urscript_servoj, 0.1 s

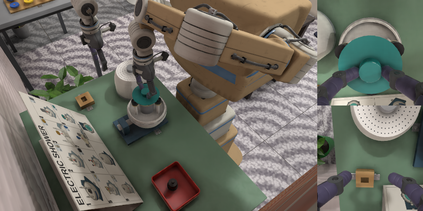R joints 128 25 -119 112 -66 25 85, 369 -208 187, 0 0 -100, 1 100 0, 50, tips 0 -34 146, 0 33 147. L joints 121 -10 -101 99 -69 26 110, 298 -3 178, 0 -1 -100, 1 100 -1, 28, tips 0 22 146, 0 -22 146. Torso joints 462. Base. Camera 565 477 831, -33 -49 -80, -83 56 0
servoj([2.2326, 0.4300, -2.0709, 1.9525, -1.1605, 0.4439, 1.4793]) # right
rq_move(154) # right
set_thumb([0.000, -0.034, 0.146]) # right
set_index([0.000, 0.033, 0.147]) # right
servoj([2.1158, -0.1680, -1.7702, 1.7215, -1.1969, 0.4510, 1.9204]) # left
rq_move(199) # left
set_thumb([0.000, 0.022, 0.146]) # left
set_index([0.000, -0.022, 0.146]) # left
set_torso([0.462])
set_base([0.000, 0.000, 0.0000])

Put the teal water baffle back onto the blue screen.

rq_move(153) # right
servoj([2.1141, -0.1680, -1.7713, 1.7220, -1.1959, 0.4488, 1.9207]) # left
rq_move(183) # left
set_thumb([0.000, 0.027, 0.146]) # left
set_index([0.000, -0.027, 0.146]) # left
